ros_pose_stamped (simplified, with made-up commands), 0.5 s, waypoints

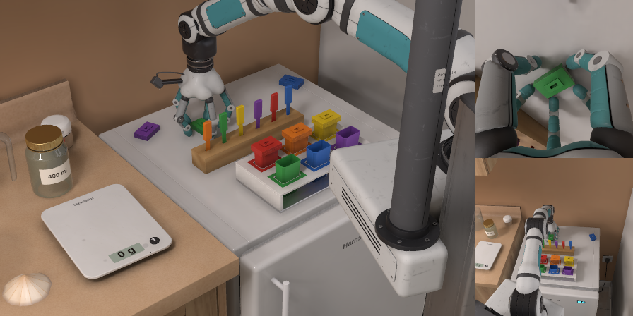R 701 306 15, 0 0 -100, 44 -90 0, 66, tips 0 -41 146, 39 -13 146, 24 33 146, -24 33 146, -39 -12 147. Base. Camera -811 638 1001, 79 -22 -57, -27 -96 -1
pose: {position: {x: 0.7012, y: 0.3058, z: 0.0148}, orientation: {x: -0.974, y: -0.228, z: -0.001, w: 0.001}}
gripper: {position: 0.0655}
thumb: {thumb_x: 0.0000, thumb_y: -0.0414, thumb_z: 0.1462}
index: {index_x: 0.0395, index_y: -0.0128, index_z: 0.1461}
middle: {middle_x: 0.0237, middle_y: 0.0327, middle_z: 0.1462}
ring: {ring_x: -0.0238, ring_y: 0.0328, ring_z: 0.1464}
little: {little_x: -0.0390, little_y: -0.0124, little_z: 0.1465}
base: {forward: 0.0000, left: 0.0000, turn_left: 0.000}

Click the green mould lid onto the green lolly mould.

pose: {position: {x: 0.7015, y: 0.3060, z: 0.0150}, orientation: {x: -0.974, y: -0.228, z: -0.001, w: 0.001}}
gripper: {position: 0.0536}
thumb: {thumb_x: 0.0000, thumb_y: -0.0352, thumb_z: 0.1462}
index: {index_x: 0.0342, index_y: -0.0115, index_z: 0.1461}
middle: {middle_x: 0.0199, middle_y: 0.0282, middle_z: 0.1462}
ring: {ring_x: -0.0193, ring_y: 0.0268, ring_z: 0.1465}
little: {little_x: -0.0315, little_y: -0.0100, little_z: 0.1466}
base: {forward: -0.0001, left: 0.0000, turn_left: 0.000}
